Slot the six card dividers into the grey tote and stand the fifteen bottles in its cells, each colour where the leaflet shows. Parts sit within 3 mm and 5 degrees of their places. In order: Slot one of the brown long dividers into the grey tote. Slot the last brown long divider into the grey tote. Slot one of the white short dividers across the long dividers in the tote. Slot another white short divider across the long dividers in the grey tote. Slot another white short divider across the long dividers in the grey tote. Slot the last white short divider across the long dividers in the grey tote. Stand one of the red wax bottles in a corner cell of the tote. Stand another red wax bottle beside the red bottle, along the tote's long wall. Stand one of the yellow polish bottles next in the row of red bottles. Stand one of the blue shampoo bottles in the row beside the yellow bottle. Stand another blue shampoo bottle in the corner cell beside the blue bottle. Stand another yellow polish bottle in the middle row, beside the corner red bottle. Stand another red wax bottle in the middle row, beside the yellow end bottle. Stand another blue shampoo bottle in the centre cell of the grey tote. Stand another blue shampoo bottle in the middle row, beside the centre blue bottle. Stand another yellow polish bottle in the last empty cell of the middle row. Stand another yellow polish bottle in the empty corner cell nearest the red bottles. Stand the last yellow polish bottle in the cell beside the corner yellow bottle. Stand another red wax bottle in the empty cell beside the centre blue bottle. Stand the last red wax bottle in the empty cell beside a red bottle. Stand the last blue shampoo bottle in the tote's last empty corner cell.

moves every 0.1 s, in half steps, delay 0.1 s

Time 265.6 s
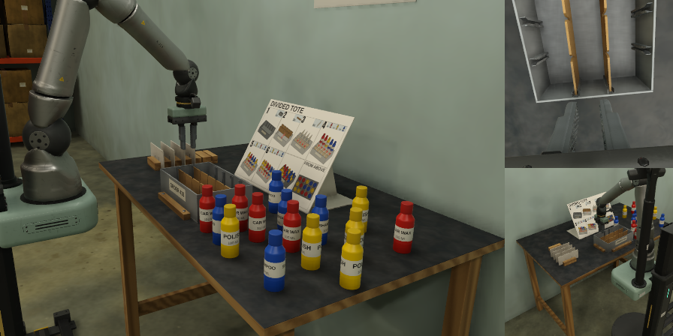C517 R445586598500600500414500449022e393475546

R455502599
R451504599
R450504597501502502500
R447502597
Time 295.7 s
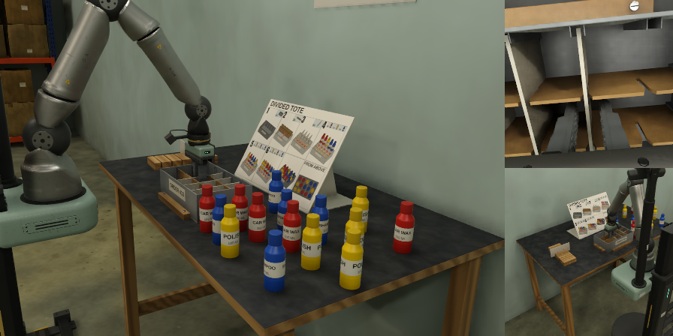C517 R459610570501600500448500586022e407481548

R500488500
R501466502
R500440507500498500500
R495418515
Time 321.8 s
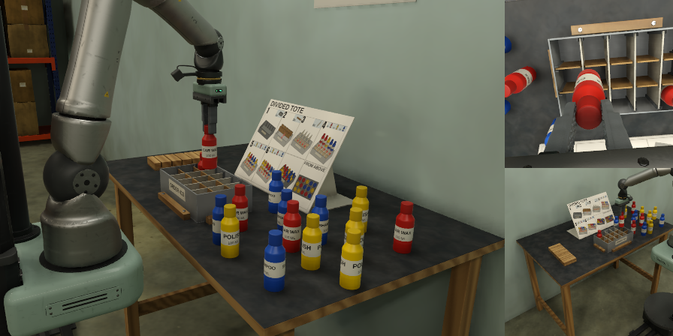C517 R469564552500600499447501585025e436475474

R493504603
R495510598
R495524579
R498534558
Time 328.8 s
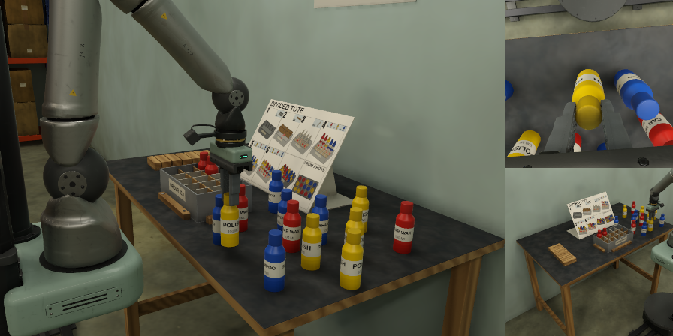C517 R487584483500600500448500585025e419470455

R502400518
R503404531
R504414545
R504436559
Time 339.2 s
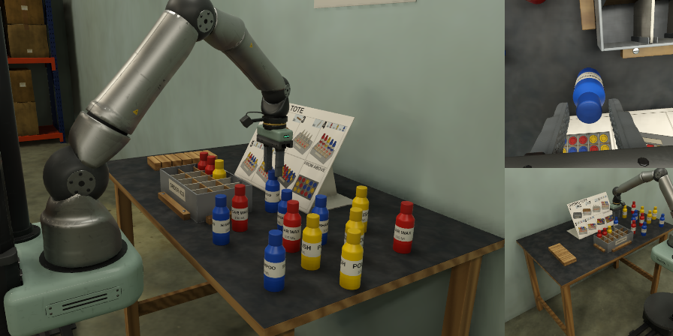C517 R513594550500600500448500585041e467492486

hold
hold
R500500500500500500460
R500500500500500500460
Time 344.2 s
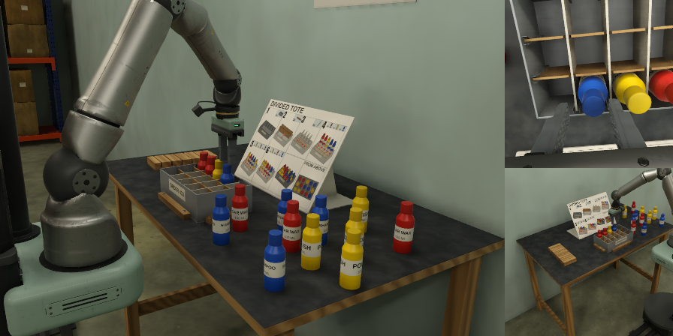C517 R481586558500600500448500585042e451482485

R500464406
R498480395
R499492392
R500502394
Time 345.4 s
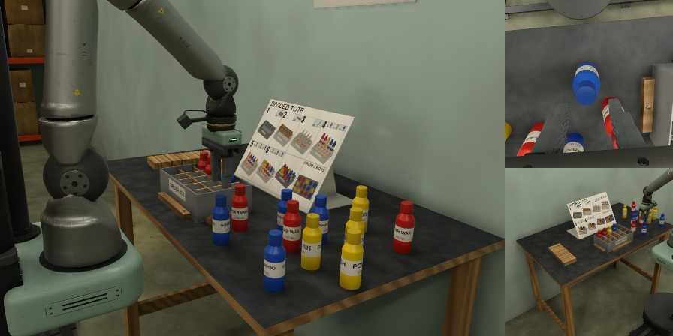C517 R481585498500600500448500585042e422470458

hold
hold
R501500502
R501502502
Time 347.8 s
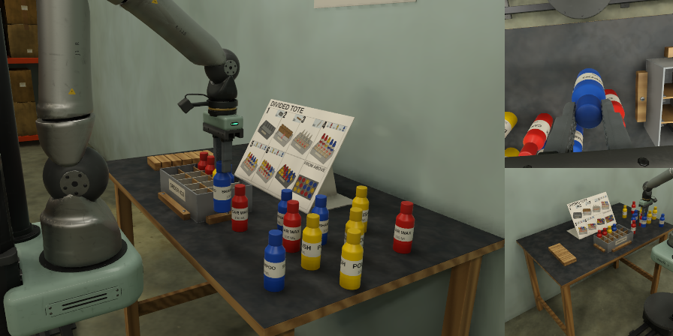C517 R482573500500600500448500585026e418470456

R518422555
R522446573
R521468586
R517480595
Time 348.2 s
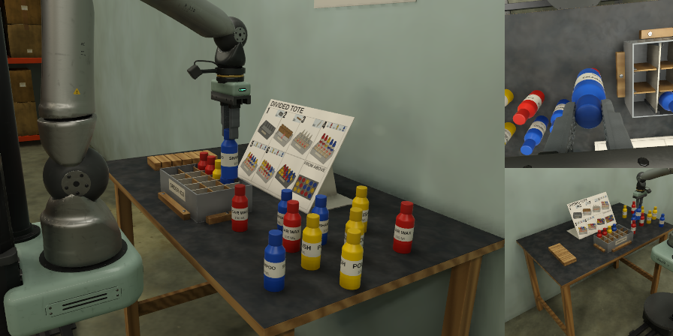C517 R486557517500600499448500585026e423470459

R513486600
R509494601
R504504597
R500524583e558522540
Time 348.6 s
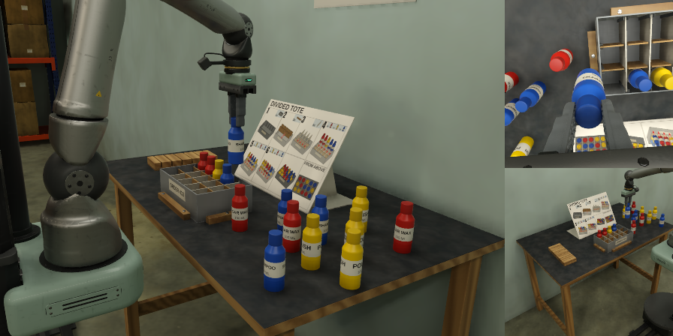C517 R488556536500600499448500585026e434472466

R499544567
R500558542
R496564524
R498552508
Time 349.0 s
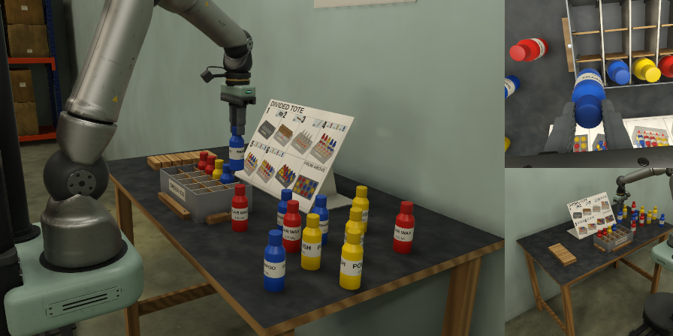C517 R488568549500600500448500585026e446478476

R501532502
R499516498
hold
hold
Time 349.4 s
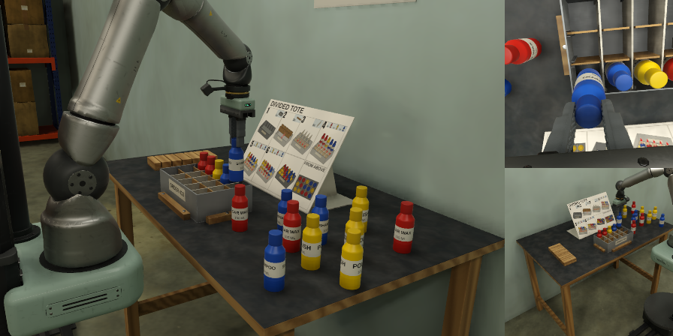C517 R488573550500600500448500585026e448479477

hold
R503520501
R503542501
R501564502
R497574499
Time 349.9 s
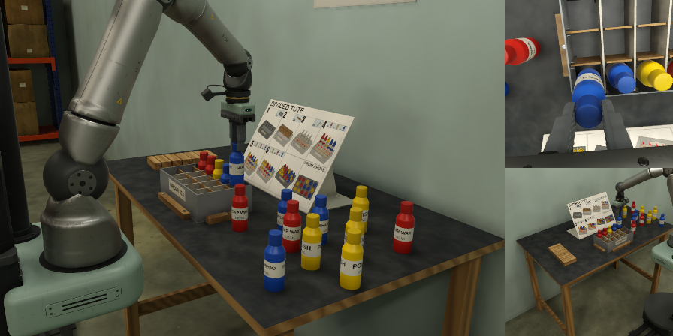C517 R488579550500600500448500585026e451481479

R500568500
R502554499
R500534500
R500516500
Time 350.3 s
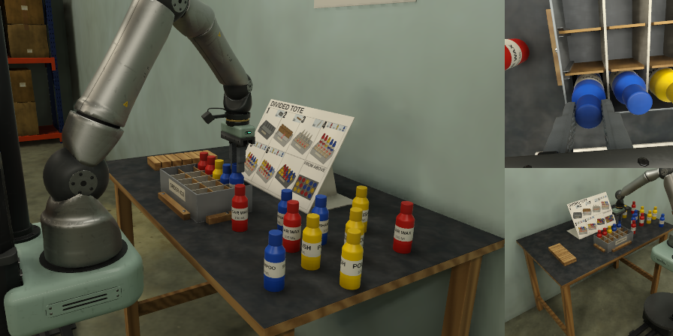C517 R488592550500600500448500585026e454483483

hold
R500500500
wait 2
R500500500500500500516
hold
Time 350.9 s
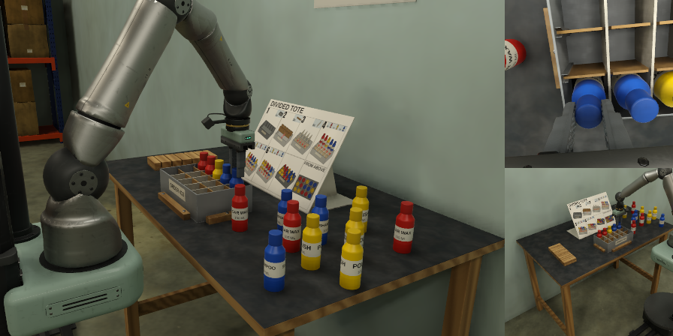C517 R488595550500600500448500585026e455484483

hold
hold
R500488500
R502468499
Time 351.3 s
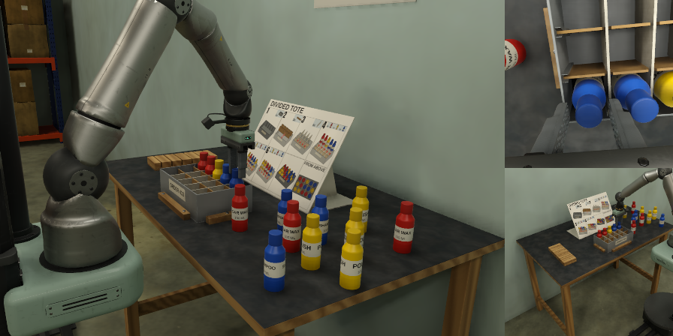C517 R488595550500600500448500585042e455484483

R515450493
R535438485
R558446476
R581464468
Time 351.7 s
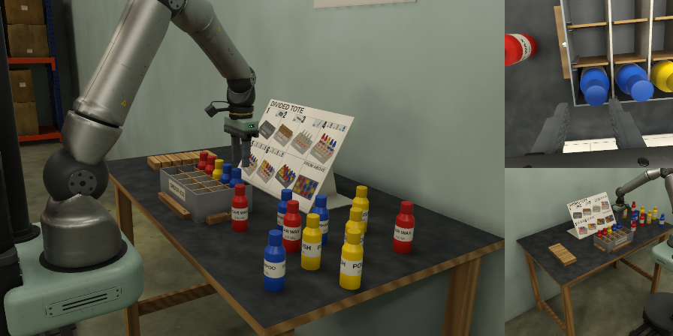C517 R494583547500600500448500585042e453481478

R596482461
R599494459e544518484
R599498459
R602500460
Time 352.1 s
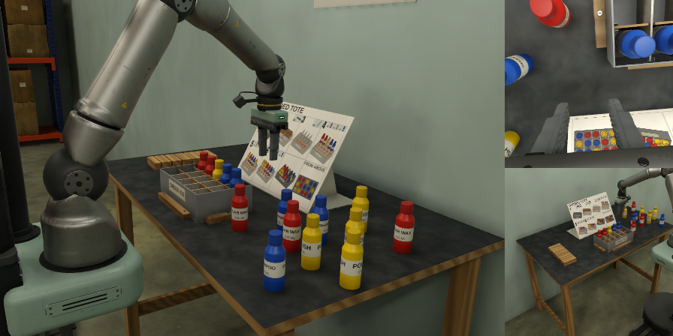C517 R512579540500600500448500585042e460484476

R599500459
R599500459
R599498459
R599498459
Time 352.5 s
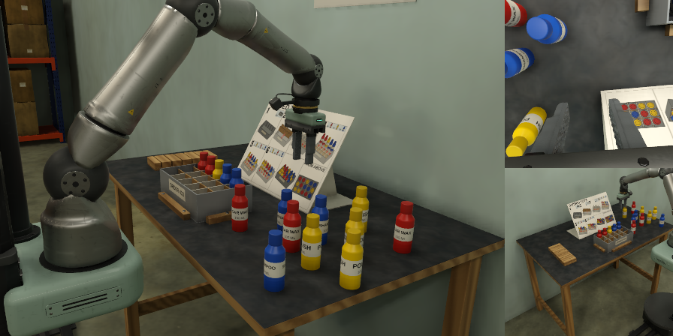C517 R537579530500600500448500585042e474492474

R599500459
R601504461
R591514465
R574528471
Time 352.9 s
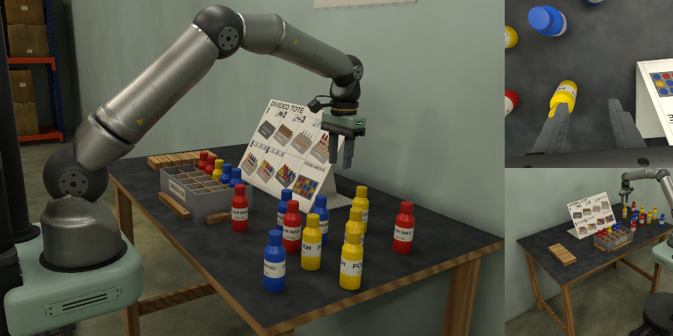C517 R557579522500600500448500585042e483501474

R548534479
R524534490
R508522497
R502510499
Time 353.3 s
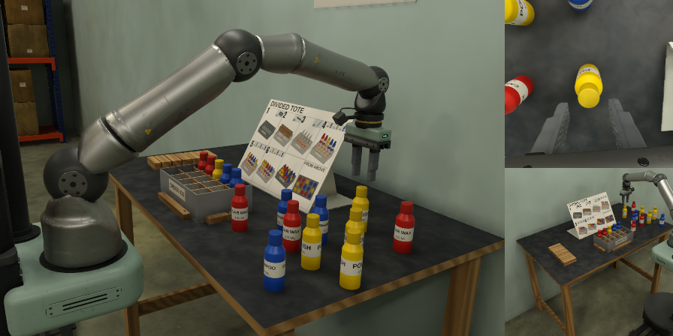C517 R568586517500600500448500585042e491511474

hold
hold
hold
R497516502
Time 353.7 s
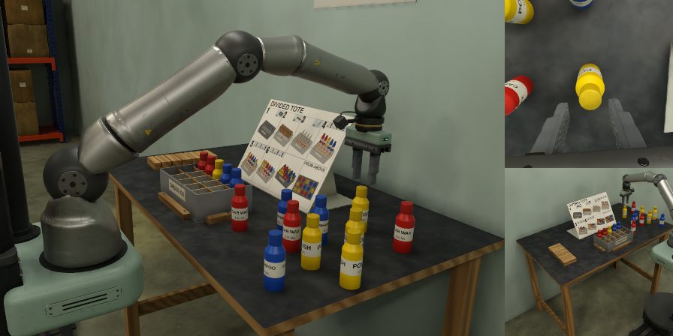C517 R568587517500600500448500585042e491511474

R495530503
R497536502
R500534500
R500524500
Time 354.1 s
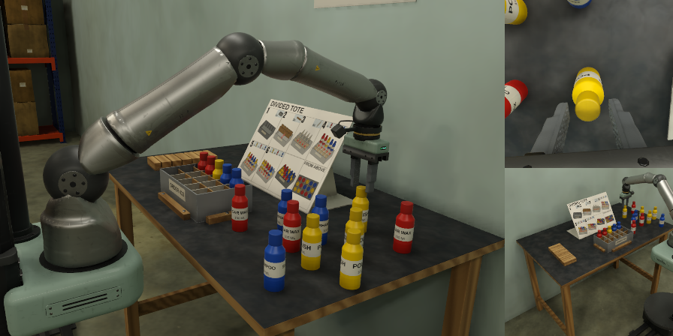C517 R568593518500600500448500585042e492511474

R500512500
hold
hold
R500500500500500500460
R500500500500500500460
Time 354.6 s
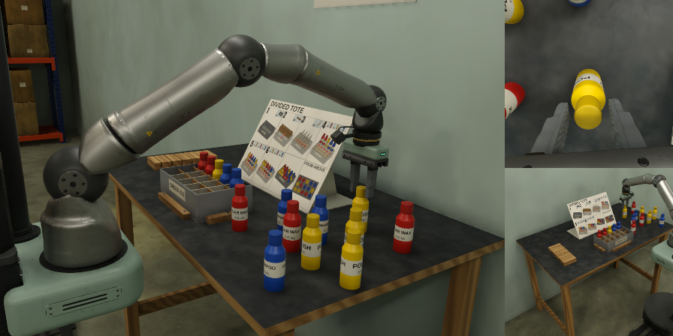C517 R568596518500600500448500585042e492512475

R500500500500500500460
R500500500500500500490
R500496500500500500490
R497478502500500500490
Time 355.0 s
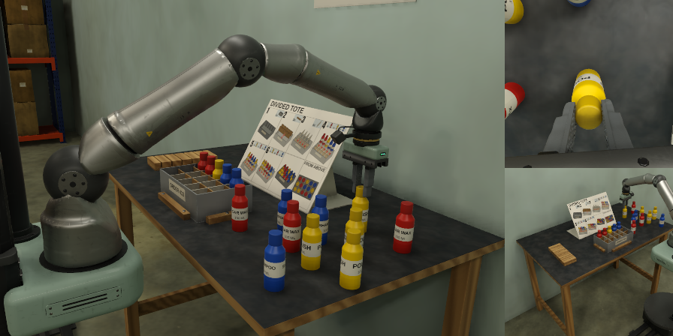C517 R568596518500600500448500585026e492512475

R490456506e489480493
R468440520e475464494
R445434532
R426438544
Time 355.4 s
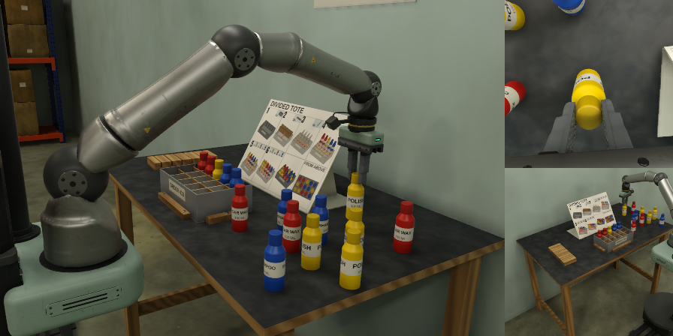C517 R561584522500600500448500585026e487505474

R419446548
R416456550
R412462552
R412468552
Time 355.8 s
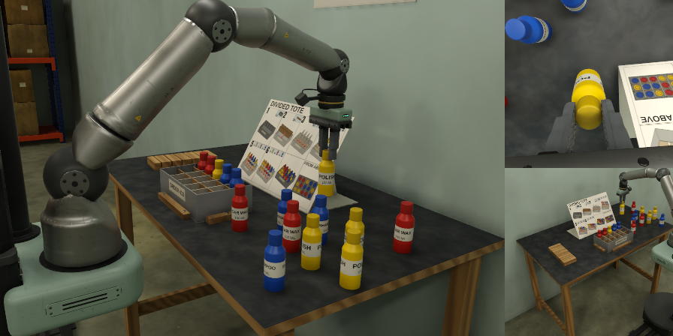C517 R545574531500600500448500585026e478496476

R412470552
R410472552
R410472552
R411472553
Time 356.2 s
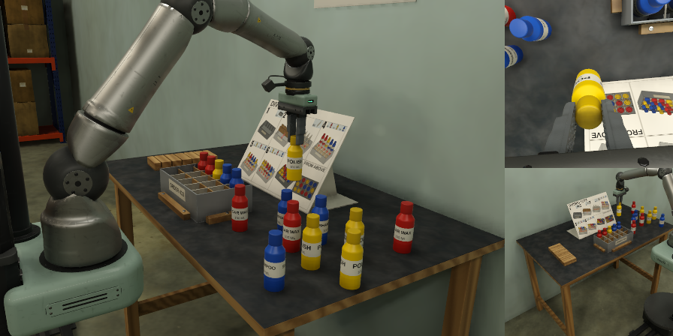C517 R524568543500600500448500585026e466488478

R411472553
R411472553
R411474553
R411474553
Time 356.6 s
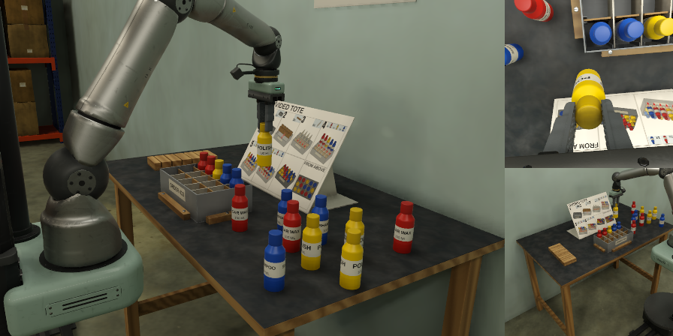C517 R504562555500600500448500585026e457484481

R411472553
R411472553
R411476553e479498515
R409480554e481502519
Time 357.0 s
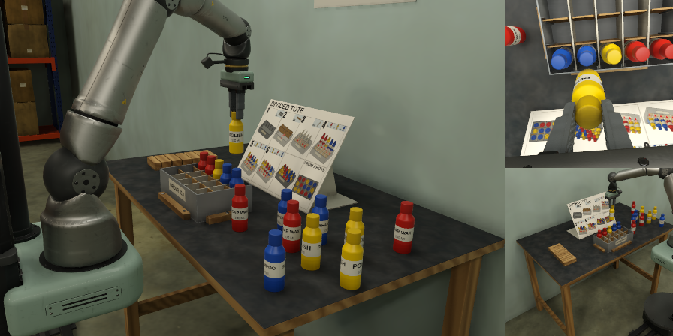C517 R484556567500600500448500585026e449482485

R409484554e481504526
R407494555
R411508553
R417530549
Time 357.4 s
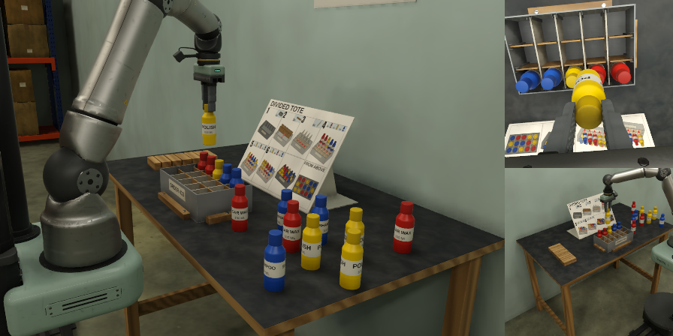C517 R461554580500600500448500585026e444483492

R428548543
R451564528
R473570517
R490556506
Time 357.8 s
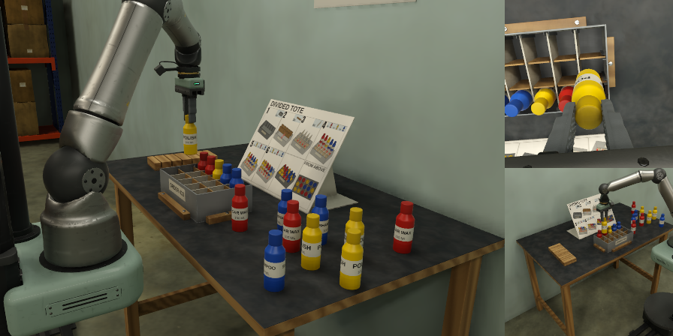C517 R450568587500600500448500585026e443487500

R497536502
R500516500
hold
hold
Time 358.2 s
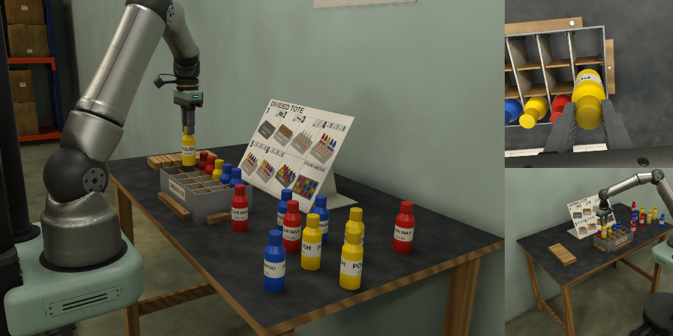C517 R449573587500600500448500585026e443488501

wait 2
R500520500
R500544500
R500566500
R500576500
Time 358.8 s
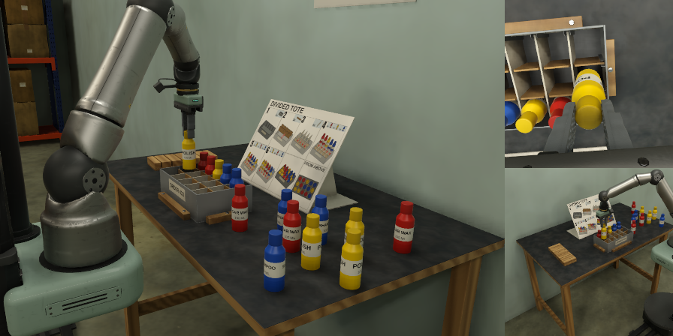C517 R449577587500600500448500585026e444489502

R500570500
R499554498
R499532498
R500516500
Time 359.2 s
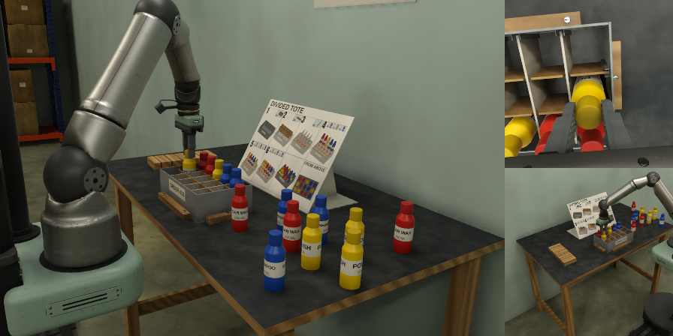C517 R449593587500600500448500585026e446493507

R500506500
hold
hold
R500500500500500500516
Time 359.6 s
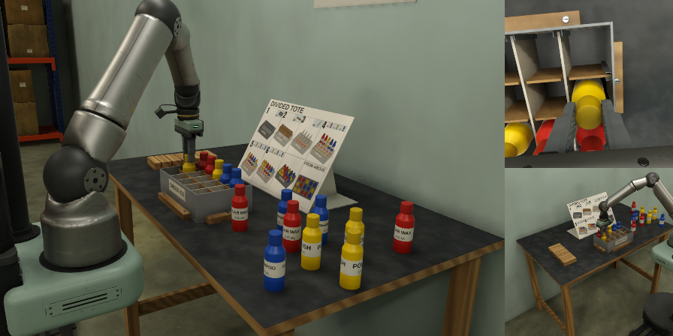C517 R449595587500600500448500585026e446493508

hold
hold
hold
R502488499
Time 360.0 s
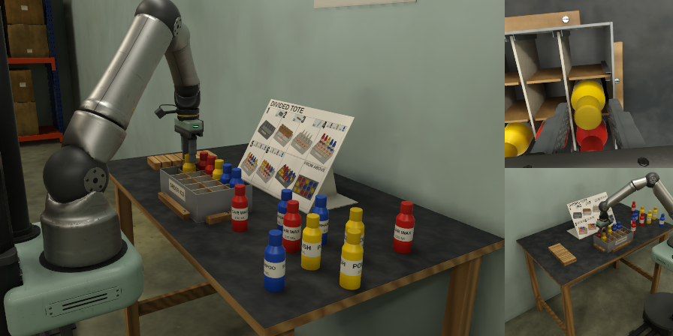C517 R449595587500600500448500585042e446493508

R502470499e503492486
R507452489
R517440471
R529444449
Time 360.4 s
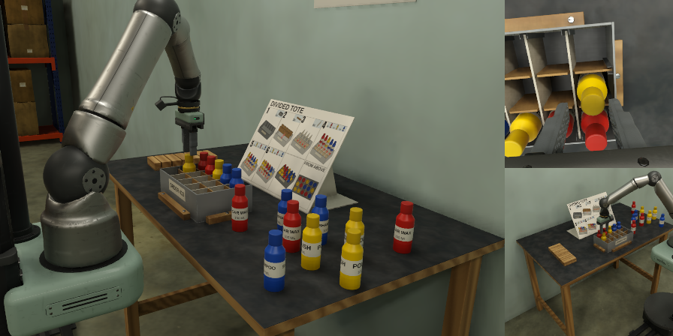C517 R451585584500600500448500585042e446489502

R541462430
R550480417
R552492413
R553498411
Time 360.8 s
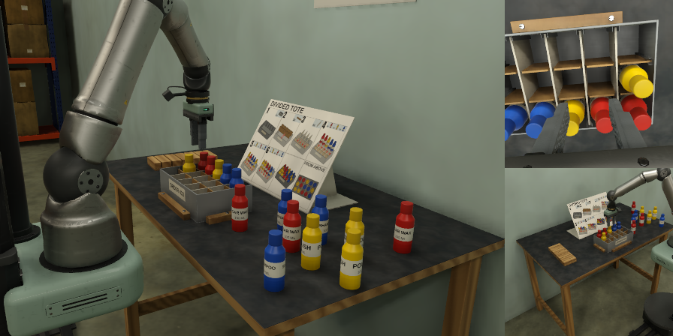C517 R461579567500600500448500585042e444481487

R554498410
R553498411
R552498413
R554498412
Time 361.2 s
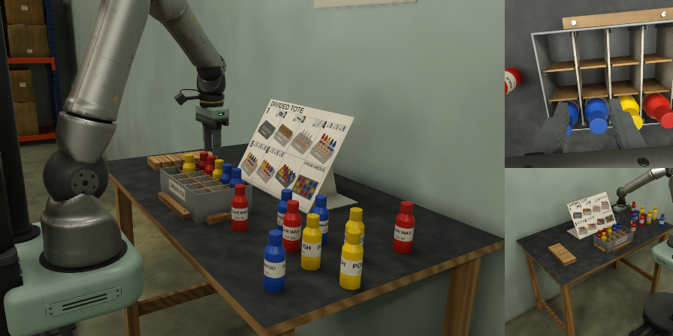C517 R472579549500600500448500585042e442477478

R553498411
R553500411
R552504413
R549514420
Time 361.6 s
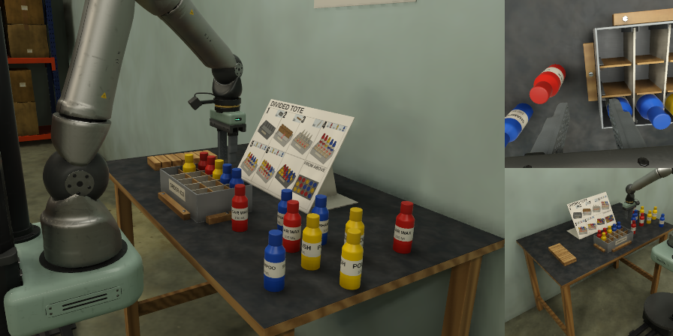C517 R485579527500600500448500585042e437473467

R538526436
R526534458
R512532481
R504522495
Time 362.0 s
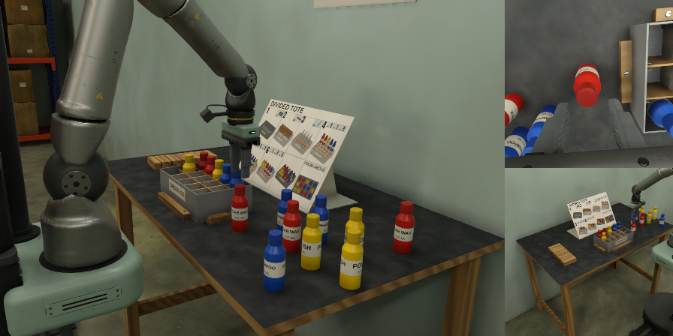C517 R491586517500600500448500585042e440474465

R500510500
hold
hold
hold
R498514501
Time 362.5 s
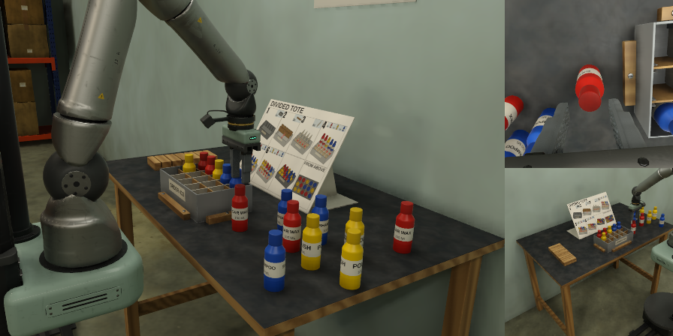C517 R491587517500600500448500585042e440474466

R499530503
R499536503
R500532500
R499522498
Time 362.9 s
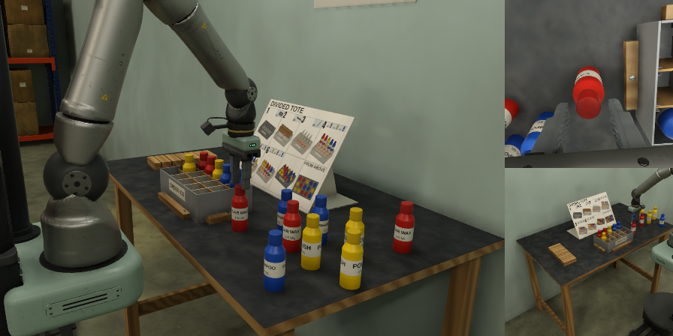C517 R491593517500600500448500585042e445476468

R500512500
hold
hold
R500500500500500500460
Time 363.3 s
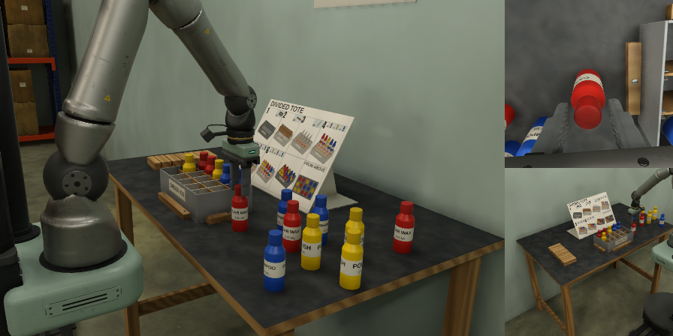C517 R491596517500600500448500585042e446476468

R500500500500500500460
R500500500500500500462
hold
R502496499
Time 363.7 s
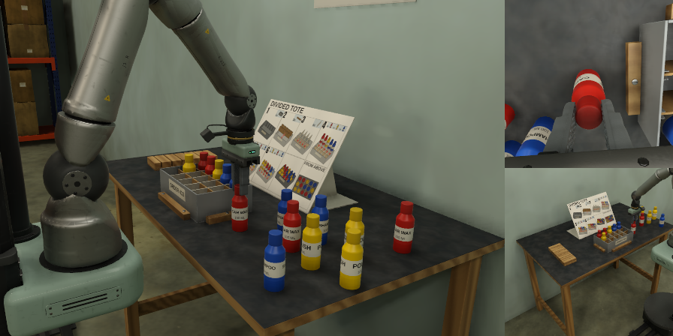C517 R491596517500600500448500585026e446476468

R500480500
R498458501
R494434506
R488414515
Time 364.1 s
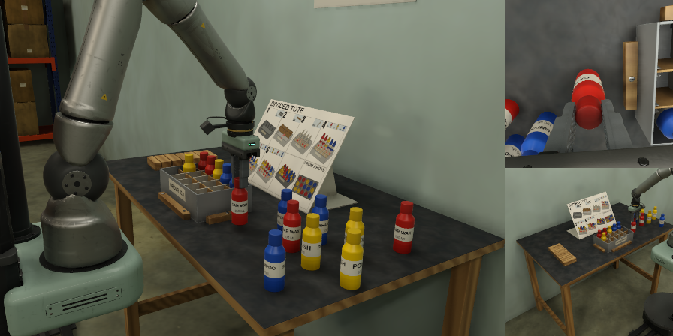C517 R491587518500600500448500585026e440474466

R475412528
R462424540
R452444556
R445464570
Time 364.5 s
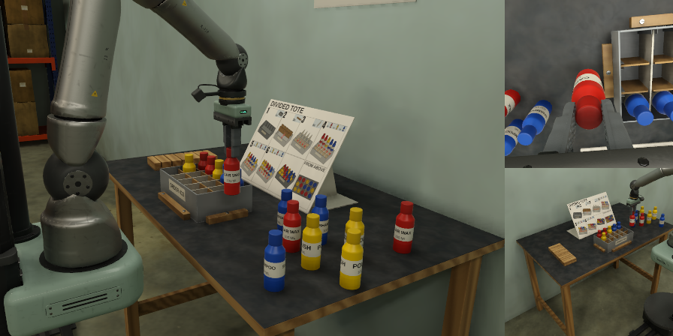C517 R483570527500600500448500585026e431472464

R443480578
R445488582
R447492585
R450492586e531512535
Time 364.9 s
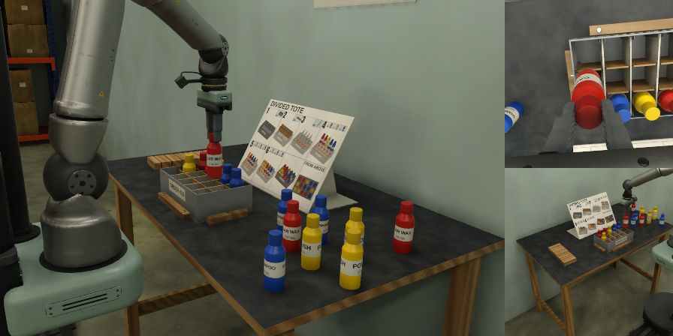C517 R472567542500600500448500585026e432473468

R453490588
R458492587
R460498591
R464504586
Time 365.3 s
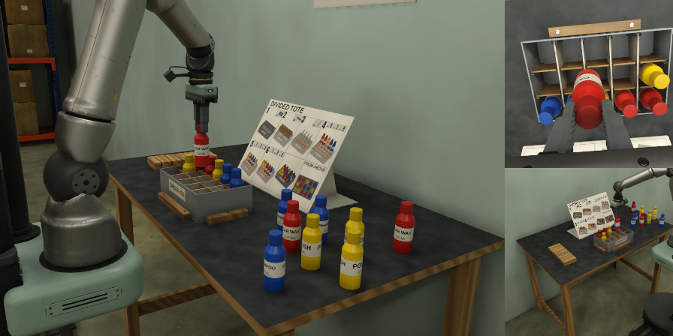C517 R461565562500600500448500585026e439476478

R473516571
R481528549
R493532526
R498526508
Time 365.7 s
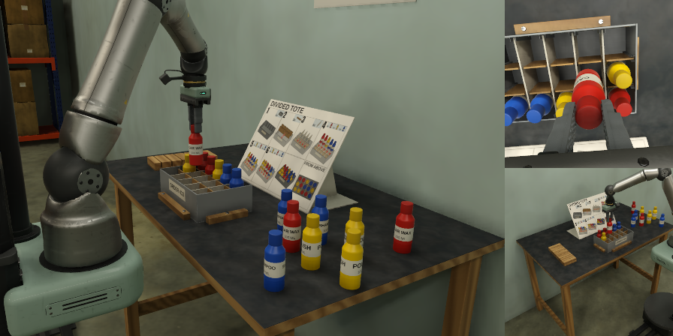C517 R456571576500600500448500585026e445483491

R500514500
hold
hold
hold
R500520500
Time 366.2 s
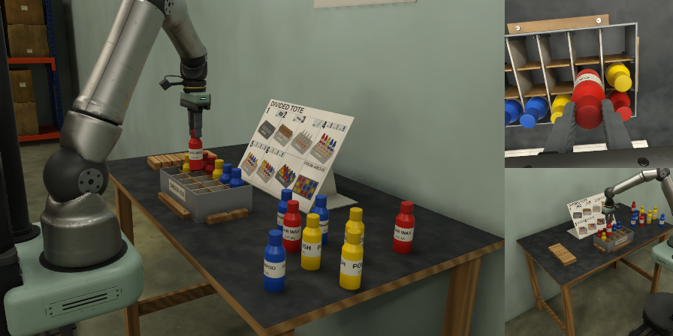C517 R456573576500600500448500585026e445483492

R501544502
R501564502
R500574500
R500570500
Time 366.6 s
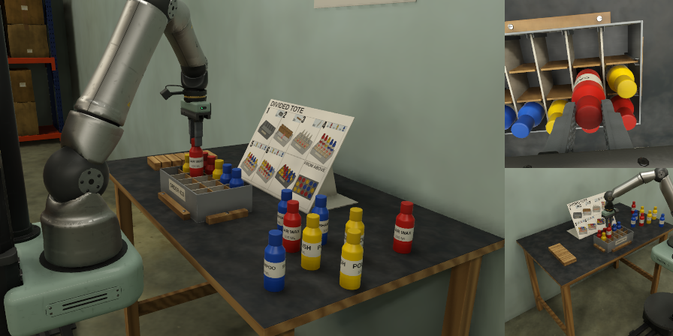C517 R456581576500600500448500585026e447485495

R500554500
R499532498
R500516500
R500506500
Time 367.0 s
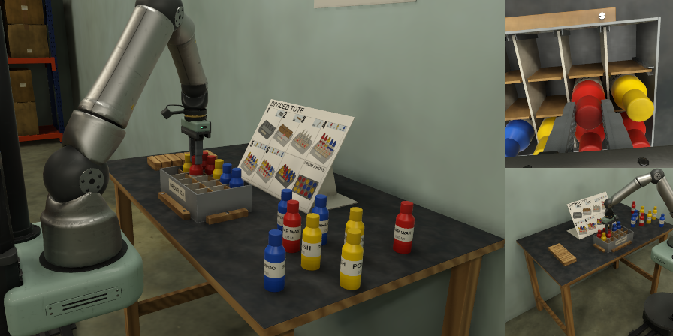C517 R456594576500600500448500585026e449489499

hold
hold
R500500500500500500516
hold
